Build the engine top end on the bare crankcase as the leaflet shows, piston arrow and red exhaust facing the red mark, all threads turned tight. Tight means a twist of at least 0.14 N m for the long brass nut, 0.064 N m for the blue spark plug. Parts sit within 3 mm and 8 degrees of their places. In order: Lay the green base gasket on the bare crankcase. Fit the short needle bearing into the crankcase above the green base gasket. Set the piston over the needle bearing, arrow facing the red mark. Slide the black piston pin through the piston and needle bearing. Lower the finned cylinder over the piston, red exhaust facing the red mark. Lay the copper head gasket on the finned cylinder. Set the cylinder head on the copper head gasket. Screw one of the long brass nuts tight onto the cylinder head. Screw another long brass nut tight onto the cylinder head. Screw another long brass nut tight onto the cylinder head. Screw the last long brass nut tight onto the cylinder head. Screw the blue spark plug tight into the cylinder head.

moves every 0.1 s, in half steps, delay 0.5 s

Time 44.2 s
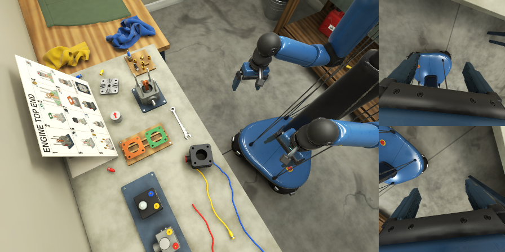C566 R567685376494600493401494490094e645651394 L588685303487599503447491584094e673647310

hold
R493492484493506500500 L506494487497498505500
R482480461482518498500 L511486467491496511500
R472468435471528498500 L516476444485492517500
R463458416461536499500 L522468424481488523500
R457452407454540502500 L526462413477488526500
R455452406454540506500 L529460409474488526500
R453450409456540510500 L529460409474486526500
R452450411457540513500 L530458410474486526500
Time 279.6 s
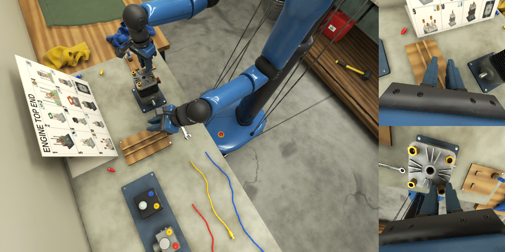C566 R462672390500600500413500550019e522626441 L468683328424564504505500600020e577647373

R502500501500386500500
R500498500500386500500
R500498500500386500500
R500500500500386500500
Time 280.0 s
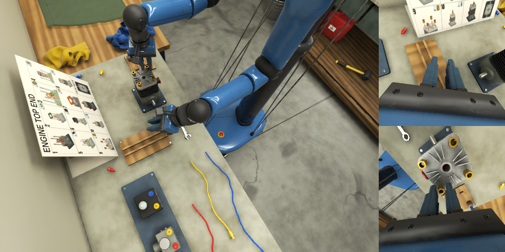C566 R462672390500600500410500457019e522626441 L468683328424564504505500600020e577647373

R500500500500386500500
R500500500500386500500
R500498500500386500500
R500498500500386500500
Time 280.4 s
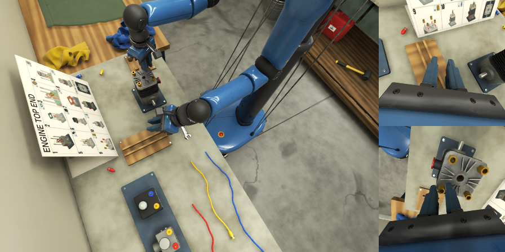C566 R462672390500600500475500403019e522626441 L468683328424564504505500600020e577647373

R500500500500386500500
R502500501500386500500
R502500501500386500500
R500500500500386500500
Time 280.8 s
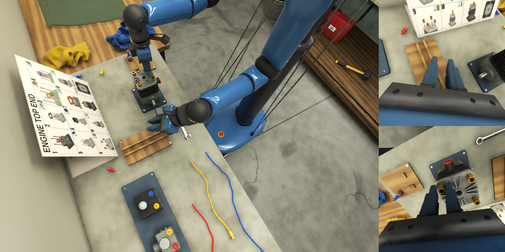C566 R462672390500600500558500418019e522626441 L468683328424564504505500600020e577647373

R500498500500386500500
R500498500500386500500
R500500500500386500500
R500500500499386502500
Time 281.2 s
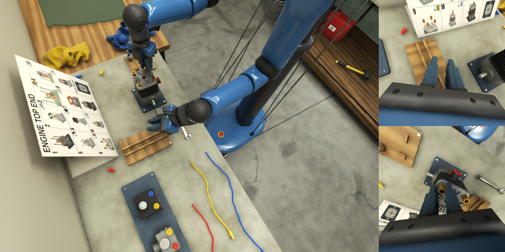C566 R462672390500600500600500492019e522626441 L468683328424564504505500600020e577647373

R503500499499386502500
R502500501500394500500
R500498500500434500500
R500498500500476500500
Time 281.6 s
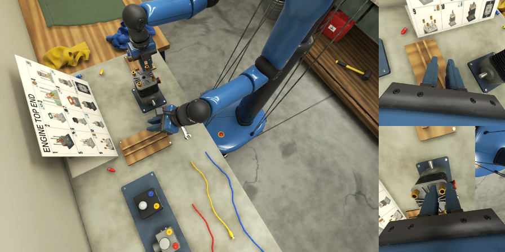C566 R462672390500600500570500571019e522626441 L468683328424564504505500600020e577647373

hold
R500500500
R500500500500502500488
hold
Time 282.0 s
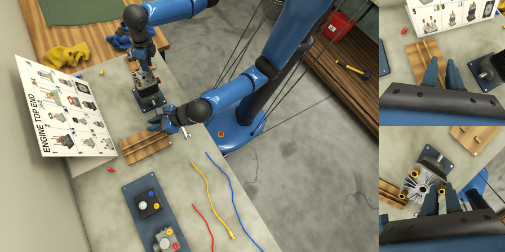C566 R462672390500600500516500599019e522626441 L468683328424564504505500600020e577647373

hold
hold
hold
hold
R500500500500508500500
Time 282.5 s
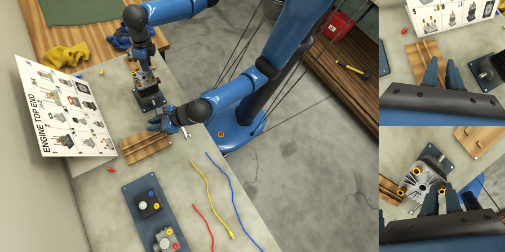C566 R462672390500600500516500599019e522626441 L468683328424564504505500600020e577647373

R500500500500548500500
R500500500500590500500
R500500500500610500500
R500500500500614500500
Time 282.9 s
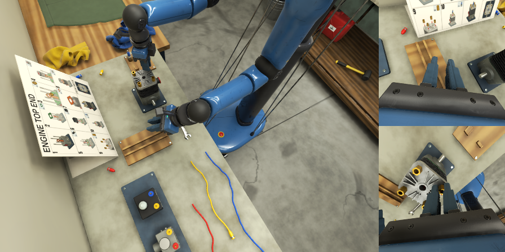C566 R462672390500600500517500599012e522626441 L468683328424564504505500600020e577647373

R500500500500614500500
R500500500500614500500
R500500500500614500500
R498500499500614500500
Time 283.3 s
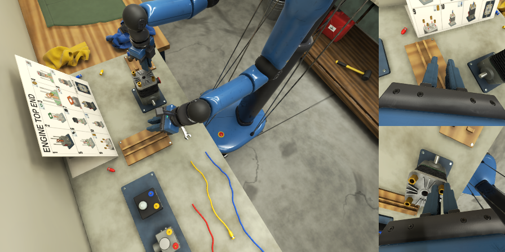C566 R462672390500600500575500566012e522626441 L468683328424564504505500600020e577647373

R498500499500614500500
R498500499500614500500
R498500499500614500500
R498500499500614500500
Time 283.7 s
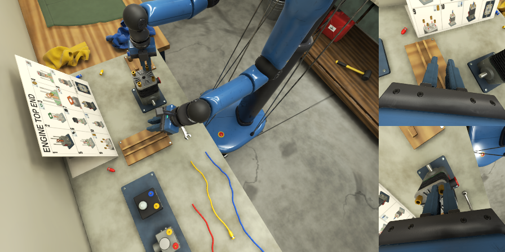C566 R462672390500600500599500485012e522626441 L468683328424564504505500600020e577647373

R498500499500614500500
R498500499500614500500
R498500499500614500500
R497500501500614500500
